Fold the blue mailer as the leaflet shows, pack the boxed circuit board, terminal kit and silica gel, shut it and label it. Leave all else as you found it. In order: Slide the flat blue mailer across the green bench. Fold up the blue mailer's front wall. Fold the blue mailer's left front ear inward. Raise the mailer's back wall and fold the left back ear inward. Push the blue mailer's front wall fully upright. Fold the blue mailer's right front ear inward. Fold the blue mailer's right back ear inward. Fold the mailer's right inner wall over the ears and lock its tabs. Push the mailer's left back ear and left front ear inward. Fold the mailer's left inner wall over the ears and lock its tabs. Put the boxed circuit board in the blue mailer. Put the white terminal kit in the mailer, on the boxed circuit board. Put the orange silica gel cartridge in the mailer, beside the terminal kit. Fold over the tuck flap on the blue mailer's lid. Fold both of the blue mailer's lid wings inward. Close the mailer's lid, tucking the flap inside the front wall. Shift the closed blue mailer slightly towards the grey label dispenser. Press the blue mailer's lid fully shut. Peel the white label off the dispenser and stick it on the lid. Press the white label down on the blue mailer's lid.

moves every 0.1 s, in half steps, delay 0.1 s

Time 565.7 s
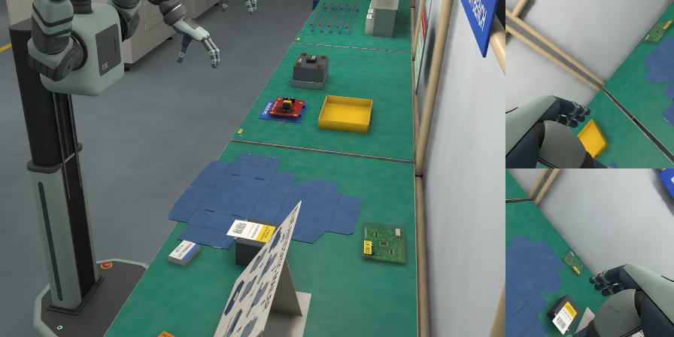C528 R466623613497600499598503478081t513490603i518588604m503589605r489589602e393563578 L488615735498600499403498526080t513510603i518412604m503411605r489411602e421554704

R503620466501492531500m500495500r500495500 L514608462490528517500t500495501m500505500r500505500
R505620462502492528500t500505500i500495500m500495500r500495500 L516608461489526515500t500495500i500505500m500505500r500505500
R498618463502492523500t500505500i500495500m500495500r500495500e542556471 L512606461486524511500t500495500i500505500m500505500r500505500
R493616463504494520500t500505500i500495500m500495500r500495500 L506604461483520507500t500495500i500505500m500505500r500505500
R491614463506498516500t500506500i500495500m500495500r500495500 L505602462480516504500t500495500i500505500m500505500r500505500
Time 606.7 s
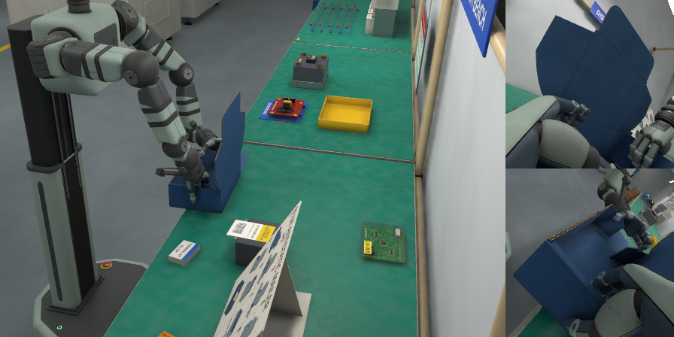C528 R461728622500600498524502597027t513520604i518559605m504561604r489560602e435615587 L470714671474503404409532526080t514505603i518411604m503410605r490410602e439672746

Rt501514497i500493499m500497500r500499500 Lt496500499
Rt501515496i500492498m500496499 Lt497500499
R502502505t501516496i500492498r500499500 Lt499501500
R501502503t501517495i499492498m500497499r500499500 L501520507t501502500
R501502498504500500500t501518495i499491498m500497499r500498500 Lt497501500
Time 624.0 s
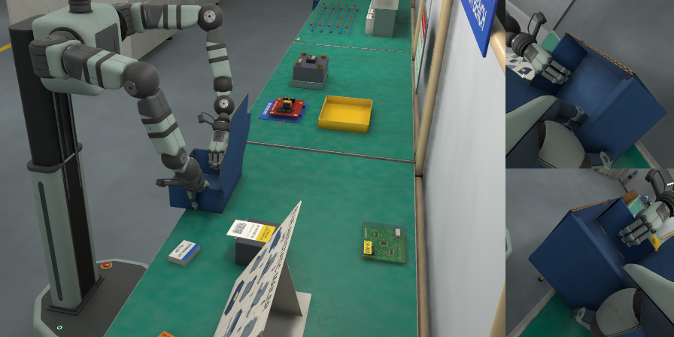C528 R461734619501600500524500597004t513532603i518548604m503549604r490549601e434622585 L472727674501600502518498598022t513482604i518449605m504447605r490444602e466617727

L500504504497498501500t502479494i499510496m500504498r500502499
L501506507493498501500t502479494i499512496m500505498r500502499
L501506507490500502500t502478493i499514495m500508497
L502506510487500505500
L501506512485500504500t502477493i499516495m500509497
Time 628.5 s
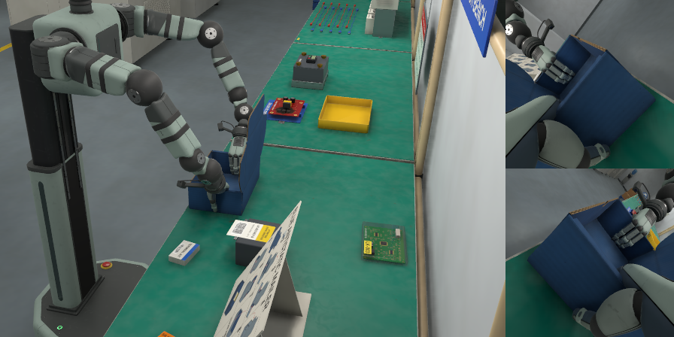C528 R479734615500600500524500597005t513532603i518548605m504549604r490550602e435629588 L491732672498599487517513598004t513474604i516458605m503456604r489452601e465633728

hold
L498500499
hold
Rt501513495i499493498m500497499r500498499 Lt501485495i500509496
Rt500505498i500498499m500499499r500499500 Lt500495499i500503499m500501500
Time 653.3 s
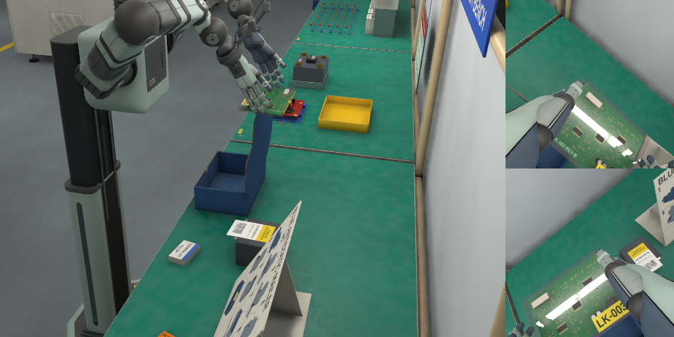C528 R508631612545546576529573439026t547587563i522621581m504629586r485621582e443575540 L510629627507546412447427457025t547413562i523379582m504372586r485378582e477567720

B499501501
Rm500492508 B497501501
Rr500494506 B495502500
B494502500
B494503500
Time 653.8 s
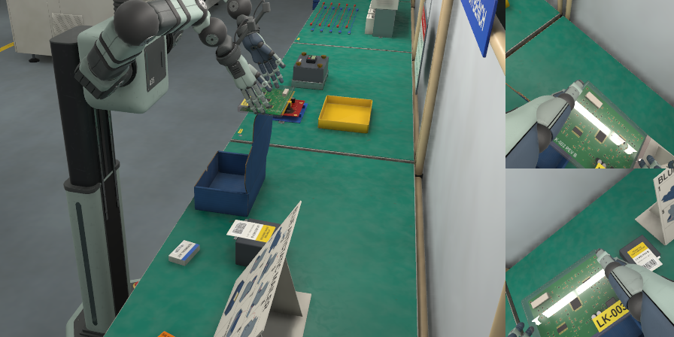C528 R507631613545546576529573439025t547587563i522621581m504629586r485622582e441575541 L509629628507547412447427457025t547413562i523379582m504372586r485378582e475567721

Rm500492508r500496505 B493503500
Rr500495505 Lr500510510 B492504500
B491504500
Rr500493506 Lm500503504 B491504500
Rr500495505 B490504500
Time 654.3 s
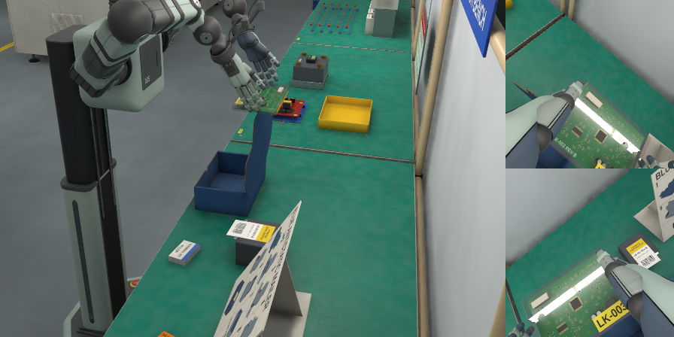C528 R503631616545546576529573439026t547587563i522621581m504629586r485622582e437575544 L506629631507546412447427457025t547413562i523379582m504371586r485378582e472567724

Lm501503504 B490505500
Lm501502503 B490505500
Rm501491508 Lm501502502 B491504500
Rr501495505 Lm501503503 B492503500
B493503500
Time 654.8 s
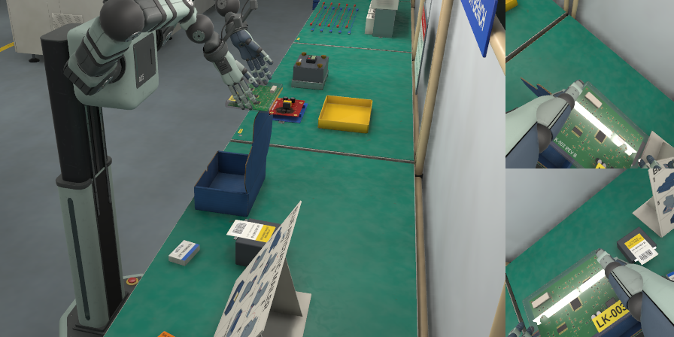C528 R498631620545546576529573439025t547587563i522621581m504629585r485622582e433575547 L501628635507546412447427457025t547413562i523379582m504371586r485378582e467567727

B493503500
Rm500490509 B494503500
Lm500501501r500509508 B495502500
hold
B498501500
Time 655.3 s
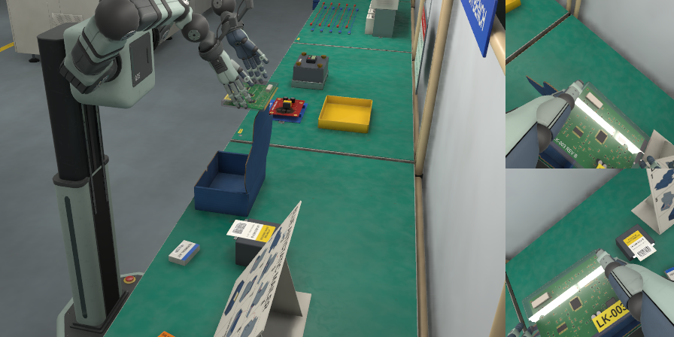C528 R496631622545546576529573438025t547587563i522621581m504628585r486622582e431575549 L498629637507546412447427457024t547413562i523379582m504372587r485379583e465567729

Lm500501500
Rr500495506 B499501500
Lm500501500 B498501500
Rm500491509r500495505 Lm500501499 B496502500
Rr500495505 Lm500501499 B495502500
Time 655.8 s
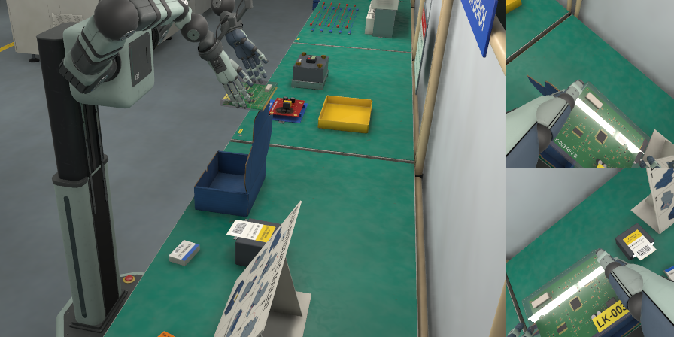C528 R495631622545546576529573439025t547587563i522621581m504628585r485622582e430575550 L498629637507547412447427457024t547413562i523379582m504372587r485379582e464567730

Lm500501499 B494502500
Rm501491510 Lm500501498r501508508 B493503500
Lm501500498 B491504500
Lm501499496 B491504500
Rm500491509 Lm500499497 B491504500
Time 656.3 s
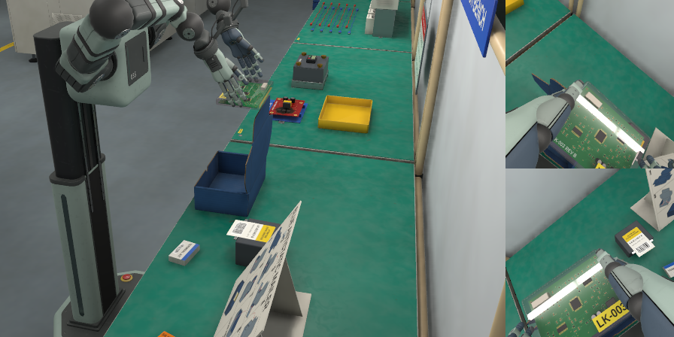C528 R492631625545546577529573439025t547587563i522621581m504629586r485621582e426575553 L494629639507546412447427457025t547413562i523379582m504371584r485378581e460567733

Rm500492508 Lm500501500 B491504501
Lm500499500 B490504501
Lm500498500r501511511 B490504500
Lm500499501 B491504500
Rr500496504 Lm500502504 B492504500
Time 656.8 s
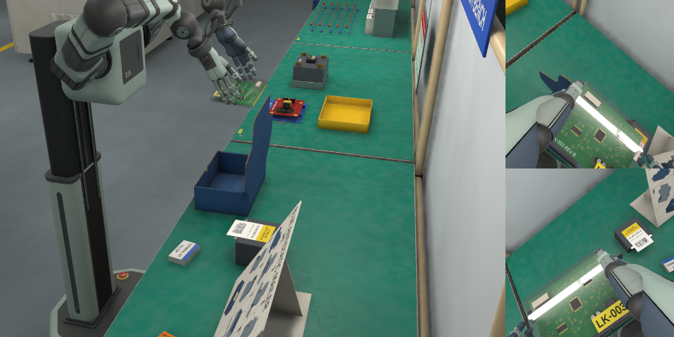C528 R487631628545546577529573439025t547587563i522621581m504629586r485621582e422575556 L490629643507546412447427458026t547413562i523379582m504369582r485377580e456567736

Rm500493507 Lr501512512 B492504500
B493503500
Lm500501501 B494502500
Lm499501501r501512512 B496502500
B497502500
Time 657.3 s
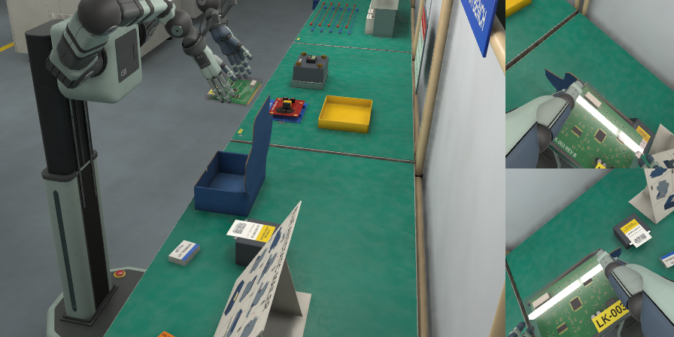C528 R484631631545546577529573439026t547587563i522621581m504629585r485622582e419575558 L486629645507546412447427458025t547413562i523379582m504370585r485378581e453567738

Lm499500500
Lm500501500r501512511
B499500500
Lm500502501 B497501500
Lm500502502r501512511 B496502500
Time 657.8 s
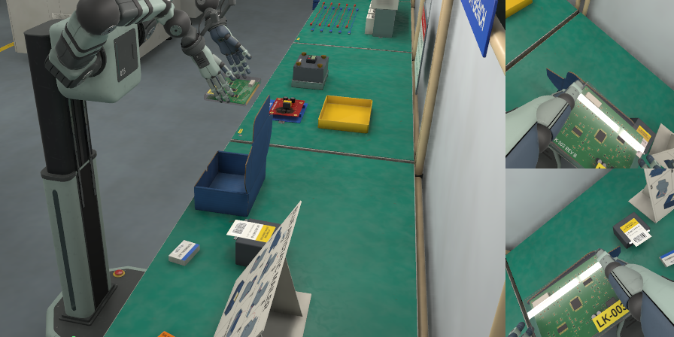C528 R484631631545546577529573439026t547587563i522621581m504629585r485622582e418575559 L486629646507546412447427457025t547413562i523379582m504371584r485378582e452567739

Rm500492508 B495502500
Lm500501501 B494503500
Lm500501502 B492503500
Rm501491508 B492504500
Lr502512511 B491504500
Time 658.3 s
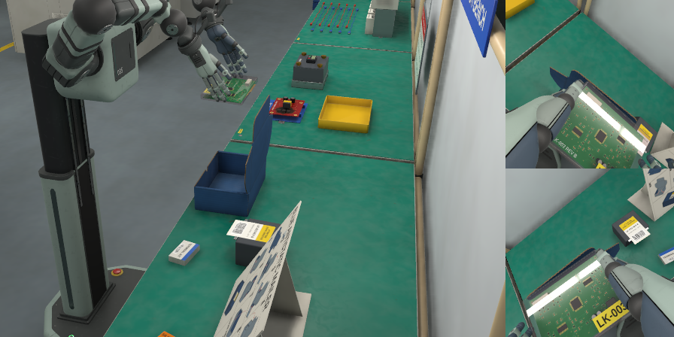C528 R481631633545546577529573439026t547587563i522621581m504629585r485622581e415575561 L483629648507546412447427457025t547413562i523379582m504371585r485378582e449567741

Rr499496505 Lm500501501 B491504500
Rm500490509 B490504500
B490504500
Rr500496504 Lr501512511 B491504500
Lm500501502 B491504500
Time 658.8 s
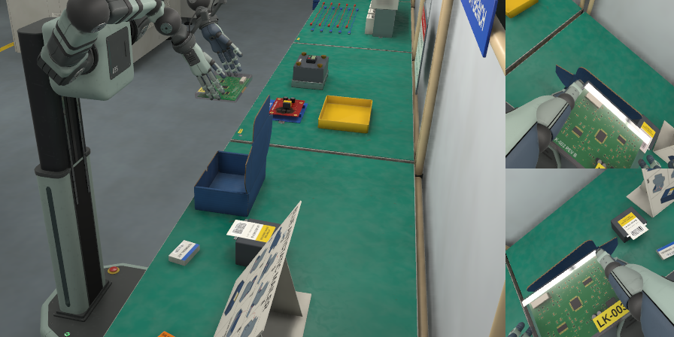C528 R476631636545546577529573439025t547587563i522621581m504629585r485622582e411575564 L478629651507546412447427457025t547413562i523379582m504371585r485378582e444567745

B491504500
Rr500496505 B492504500
B494503500
Rm500491510 Lm500502502 B494502500
Rr500493507 B495502500
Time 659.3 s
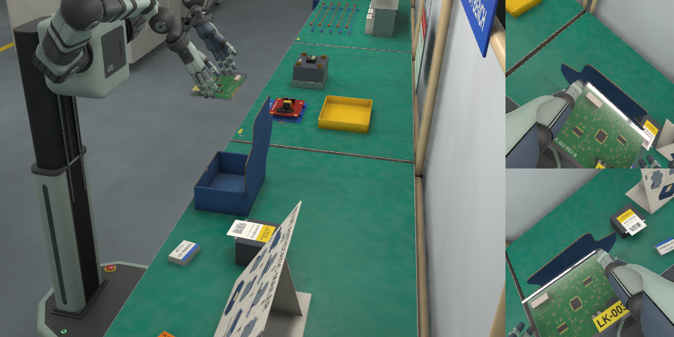C528 R472631639545546577529573439025t547587563i522621581m504629585r485622582e407575567 L475628654507546412447427457025t547413562i523379582m504371586r485378582e441567747

Rr500492508 B496502500
Rm500491509r500493507 Lm499500500
Rr500495505 B499501500
Rr500496504 B495502500
Rm501492508r500497503 B491504500
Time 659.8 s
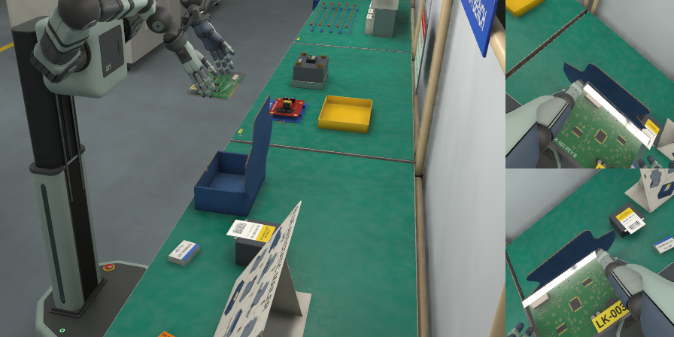C528 R471631640545546576529573439025t547587563i522621581m503628586r485621583e406575568 L474629655507547412447427457025t547413562i523379582m503371585r485378582e439567748

Lm500501500 B491504501
hold
Lm500501501
Rr500496504
Rm500492508
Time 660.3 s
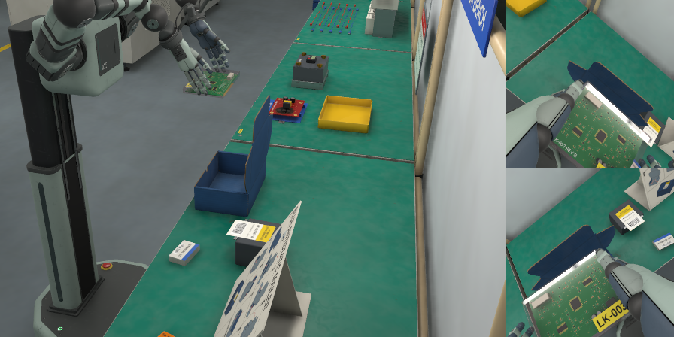C528 R468630643545546577530573439026t547587563i522621581m504629586r485622582e404575570 L470628658507546412447427457025t547413562i523379582m503371585r485378582e437567750

Lm501501502
hold
hold
Lm500503503
Rm501491509 Lm500504503
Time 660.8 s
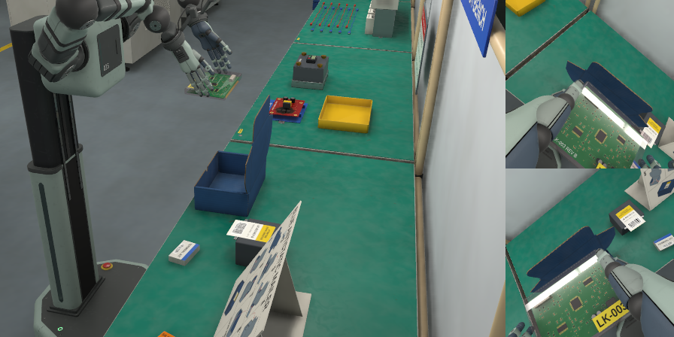C528 R468631642545546577530573439026t547587563i522621581m504629585r485622581e404575570 L471628657507546412447427457025t547413562i523379582m504371586r485378582e437567750

Lm500503502
Lm500501500r500511511
Rr500495505 Lm500501501
Lm500502502
Rm500491509 Lm500502502r501510510
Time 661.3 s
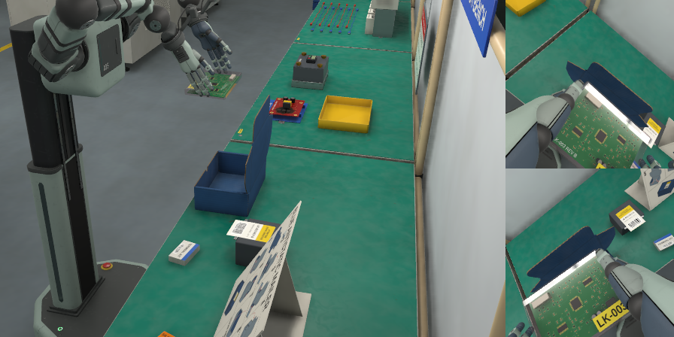C528 R469631642545546577529573439026t547587563i522621581m504629585r485622582e404575570 L471629657507546412447427457025t547413562i523379582m504371585r485378582e437567750

hold
Rr500495505
R500504509 L497502492m500501502r501510510
R504536511m500490509r500495506 L501536489
R506572510 L503574488496502500500
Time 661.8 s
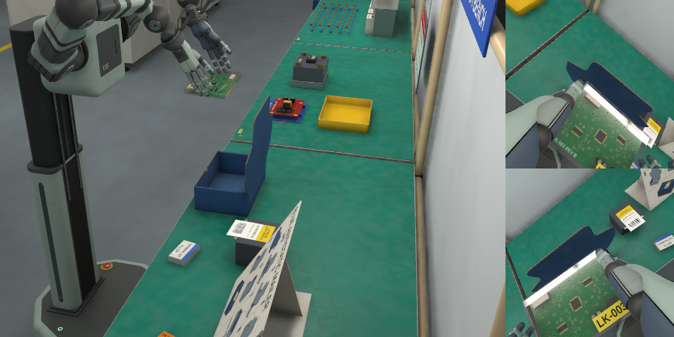C528 R469632642545546577530573439026t547587563i522621581m504629586r485621582e405576570 L471630657507546412447427457025t547413562i523379582m504371585r485378581e439568749

R511590510r500495505 L506592487r501510510
R512594508 L506594487
R509594509 L503594488r501511510
R506594510m500490510 L502594492
R506592510 L502594492496502500500
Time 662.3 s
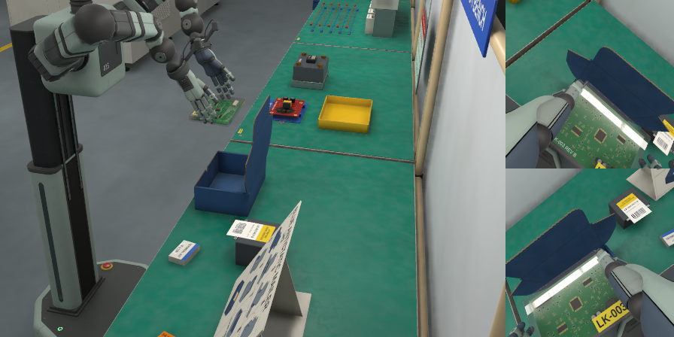C528 R472656642544546577530573439025t547587563i522621581m504629586r485621582e416588570 L474654656507547412447427457025t547413562i523379582m504370585r485377581e451578743

R507592508 L503594490r501513511
R510594507m500491509r500495506 L503594488m500503503
R509594509 L505594489r501513511
R509594509505500498500r500495505 L505594489m500502503r502513511
R506586510r500496505 L503588490m500502503
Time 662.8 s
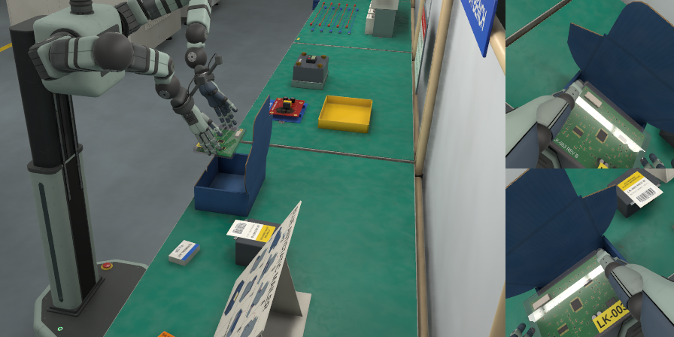C528 R474682642544546577530573439025t547587563i522621581m503629586r485622582e424605570 L476680656506547412447427457025t547413562i523379582m504371586r485379582e461596737

R504554511 L500554491
Lm500501501
Rr501492508 L494498490m500501501r501511510
Rr500495505 L494496490496502500500
Rr500492507
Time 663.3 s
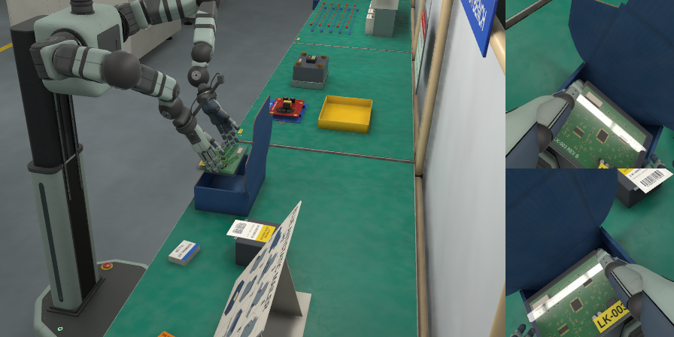C528 R475692641545547576529573438025t547587563i522621581m504628586r485621583e425610570 L477690656506546412447427458025t547413562i523379582m504371586r485379582e463601736

Rr500495504
R505498509m500492508r500496503 L502498487r501511511
R526504501505494498500 L517504477494498499500
R544512492505492498500m500492507r500495505 L535512468494494499500r502512512
R547524489507492499500r500495505 L541524466r502511511
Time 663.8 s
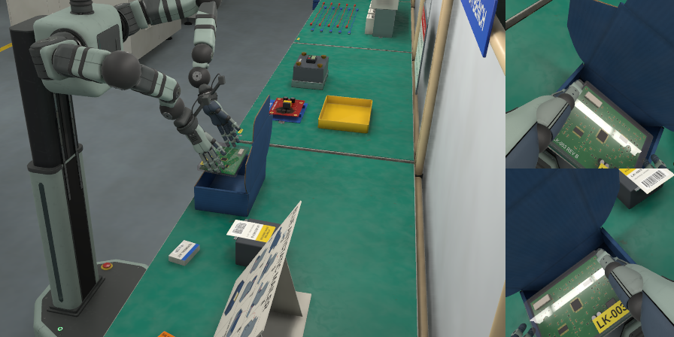C528 R478693640544547577530573439025t547587563i522621581m504629586r485621582e425611570 L480691654508547412447427457025t547413562i523379582m504371585r485379582e464603733

R539536492507494499500 L532536471495496502500m500501501
R521552501505496498500 L516554481r501510510
R505568509 L502568487
R498576514505498498500 L495576491m499502502r501510510
R498572514m500493508 L495572491
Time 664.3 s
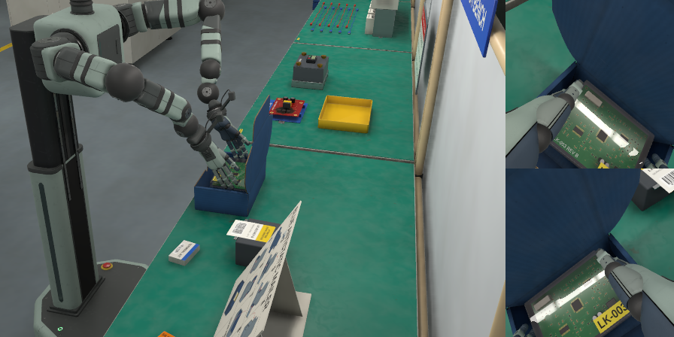C528 R485707637542546578532573440025t547587563i522621581m504628586r485621582e427622572 L487705650510547412449427455025t547413562i523379582m504370585r485378582e467615727

R500550513 L494552488m500503503r502509510
R500528513m500492508r500496505 L495528487m500503503
R498518514m500493507 L495518487r502511510
R497514516 L495512487r502511511
Rm500492508r500495506 L495506487m500503504r502510510
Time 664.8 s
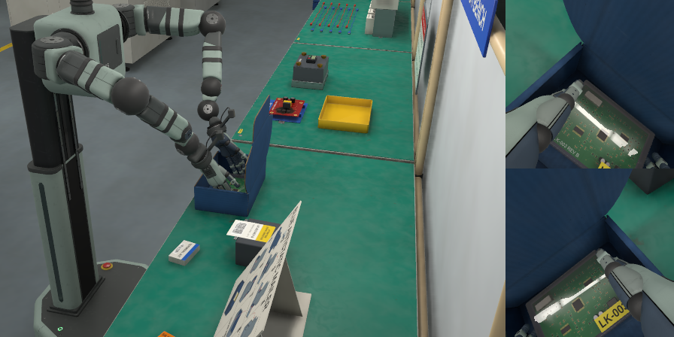C528 R485718637542547578532573439026t547587563i522621581m504629585r486622581e429628574 L486717650510547412449427455025t547413562i523379582m503371585r485378582e467623725

Lr502510509
Lr501510509
hold
R500500513m498492508r498495506 L498496490r500511510
R498500508m497492508 L498496495493502501500
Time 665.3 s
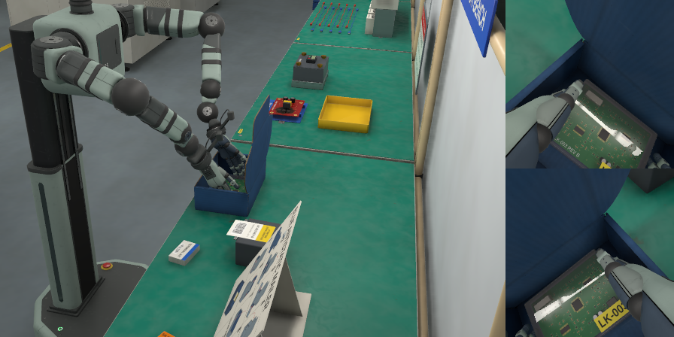C528 R485719637542547578532572439025t547587563i522621581m505629586r486622581e429629575 L486717650511547412449427455025t547413562i523379582m504371585r486378582e467623725

R496498503r498494506 L497496501
R496490500r499492508 L498490504m499503503r500511509
R495480502r498496504 L496480503r500509508
R496466505m498495505r499498501 L496464498r500507506
R496452505m499496504r500499501 L497450496m500498498
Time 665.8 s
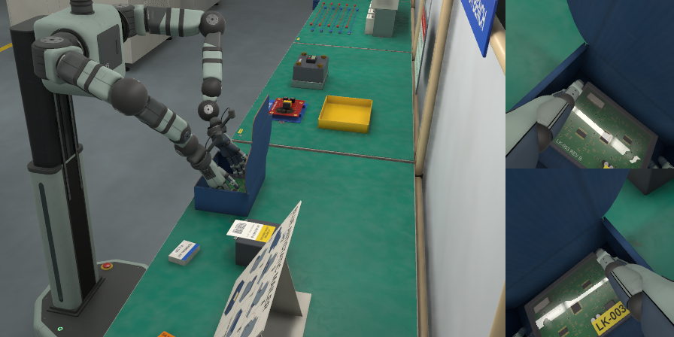C528 R484716636541546578532573440024t547587563i522621581m503626589r484619585e427626572 L486715652510546412449426456023t547413562i523379582m503374589r485382586e467620728

R496436505r501498502 L498432495m500498497r501505505
R496422505m500496503r501499501 L497416496m501498497r501504504
R489410504m500497503 L491400500r501504504
R481410493498496499500m501498502r501500500 L489390510495500496500r501503504
R472438462481486493500m501499501r501501499 L498388532495496478500r501503503
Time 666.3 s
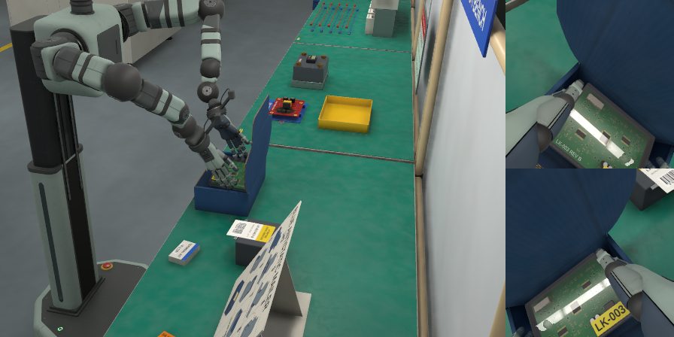C528 R483698636541545579533574441024t547587563i522621581m502626589r484619585e423612568 L486695653510545411449426456025t547413562i523379582m504372585r485383586e464604733

R466474426463474489500m501500500r501502498e457464464 L511390552494492457500r501499500
R466500404451466487500m501504496r500502497e454476462 L519394562495486445500r500496496
R467514393443462489500r500502498e457480469 L523396564496482443500r500495495
R468520391442462492500m500503497e463482476 L524396562497478441500
R468518400444464496500e467486480 L523404560498476444500r500497496
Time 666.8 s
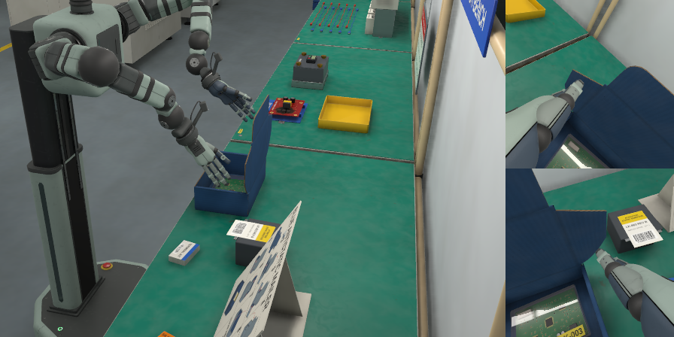C528 R474695613526572565556543429025t547587563i522621581m504628587r485622582e412604559 L491667667537532413427451452025t547413562i523379582m504371585r486381586e457592748

R476512429459474498500m500501499 L515430543499482460500
R485508457475484501500 L508458524500488476500r499497497e502520514
R490506471482488500500 L505472513501492485500e512556526
R491506473484490501500 L504474515501492485500e510598545
R491504473484490501500 L506472520501490483500r500498497e498610555
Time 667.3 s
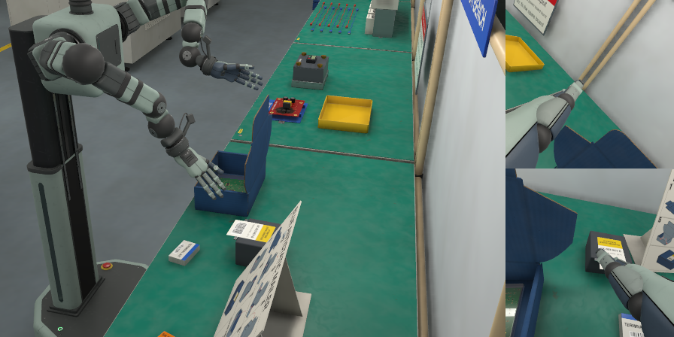C528 R469699597516588545570522432026t547587563i522621581m504629586r485622582e408603557 L495652676555518418423473442025t547413562i523379582m504371585r485379583e457602755

R491504473484490501500 L506472525501490483500e491586547
R487504472482488500500 L504466524501490483500r500499498e488544530
R479510446470480503500 L510444531505482471500e485526526
R472516414453470506500 L516418545507472457500e489510519
R467524398444466511500 L511436536506478465500
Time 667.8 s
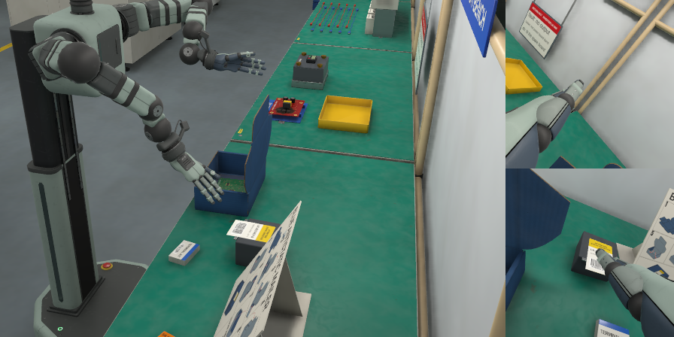C528 R465701585508596526579510440026t547587563i522621581m504629586r485622582e404601555 L499641684568507427427491432025t547413562i523379582m504371585r485380584e453616766

R468526396444466515500 L502468514503490484500r500498497
R474538419456472514500
R482556449471482510500
R490572475486490507500
R497578492495496502500
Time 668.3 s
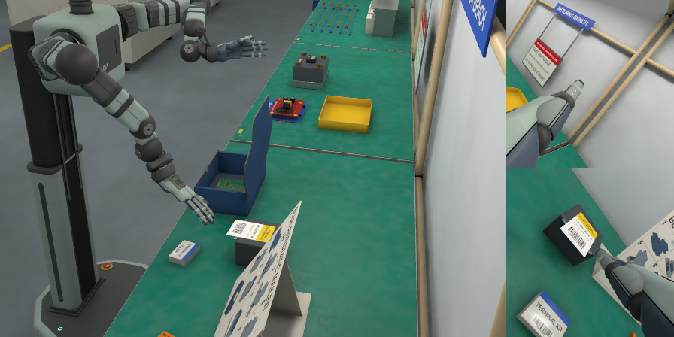C528 R458713563495599488591500459026t547587563i522621581m504629586r485622582e408606556 L501634687574500432432500426025t547413562i523379582m504371585r485380585e452615766

R498554499
R498522504
hold
hold
hold
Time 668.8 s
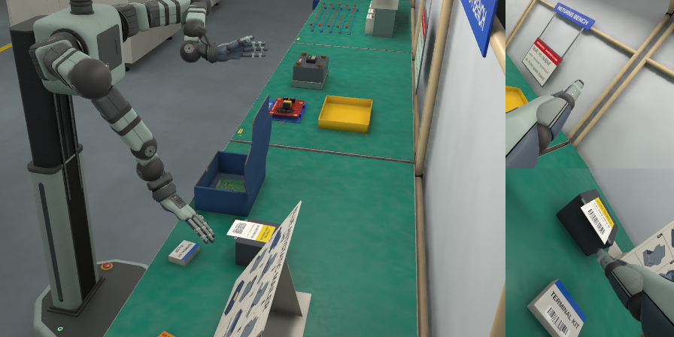C528 R458722563494599487592500460026t547587563i522621581m504629586r485622582e411611557 L501634687573500432432500427025t547413562i523379582m504371585r485380585e452615766

R498498499
L498500499
L499500497
hold
hold
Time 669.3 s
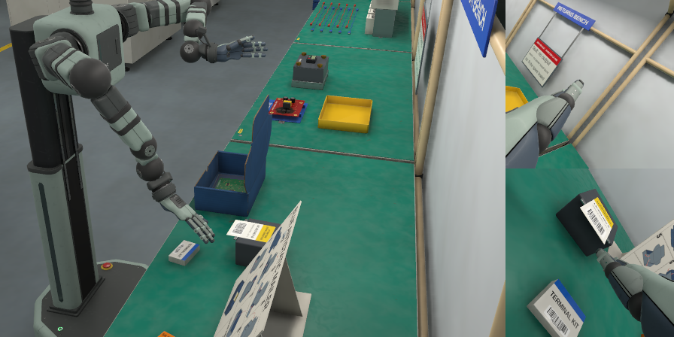C528 R458722563494599487591500460026t547587563i522621581m504629586r485622582e411611557 L501634687573500432432500427025t547413562i523379582m504371585r485380585e453615765

hold
Lt501500501i499501501
Lt513512507i498506506m500503504r500499498
Lt519535522i497513512m499515512r501505504
Lt505559535i496525519m499523516r502513510
Lt471575535i497525516m500532514r503523514
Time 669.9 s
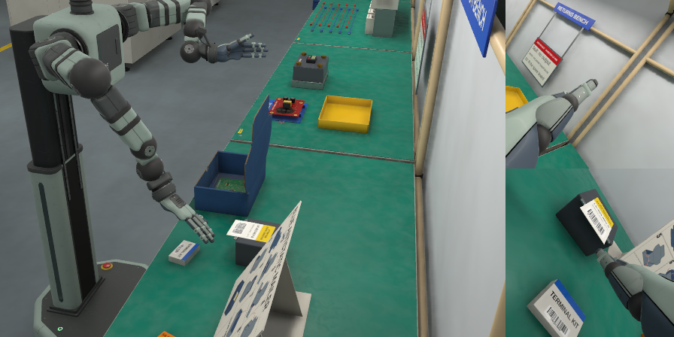C528 R458722563494599487591500460026t547587563i522621581m504629586r485622582e411611557 L501634687573500432432500427041t565443583i520393594m503385597r487388592e453615765

Lt453565522m500523509r503519510
Lt461540506m500515503
Lt480521498m500506501r501505501
Lt492509497r500504500
Lt494504498r500503500
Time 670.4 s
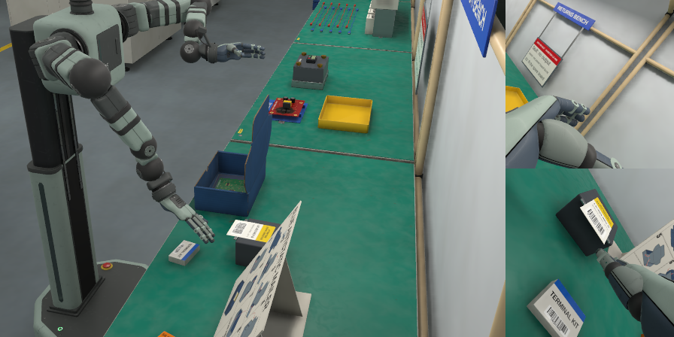C528 R458722563494599487591500460026t547587563i522621581m504629586r485622582e411611557 L501634687573500432432500427080t517510604i518410604m503410605r490409602e453615765

Rt502499500i500499501
Rt515486508i499493508m500495505r500498501 Lt497500500
Rt519463524i497484515m500484513r501492507
Rt502439536i496476518m500470517r503485513
Rt467425534i497477514m500470513r503480515
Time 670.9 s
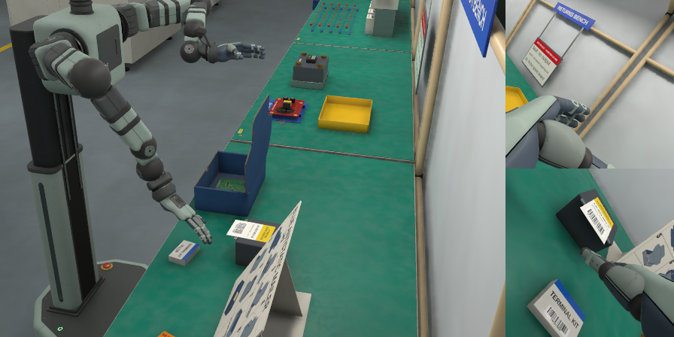C528 R458722563494599487591500460042t564554584i520605596m504612599r486614589e411611557 L501634687573500432432500427080t513511603i518410604m503411605r490410602e453615765

Rt453440521i498484509m500480507r503478513
Rt461464505m500489502r502485507
Rt479481498r501490503
Rt490490497
R501508498t496502500i500498501m500496500r500495501
